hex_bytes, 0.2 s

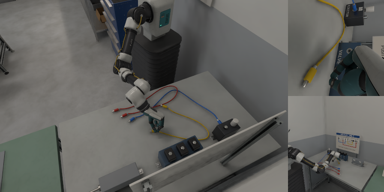R 45 784 369, 3 78 -63, 100 0 4, 0, tips 15 40 124, 17 52 125, 6 43 67, -10 41 60, -21 40 54. Base. Camera 1700, -2 80 61, 100 3 0

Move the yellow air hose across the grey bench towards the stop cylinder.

8128957BD9917FE9E3D787FB7B38007E885C7FC8008008008007FC7F17F47FC7F2800800800
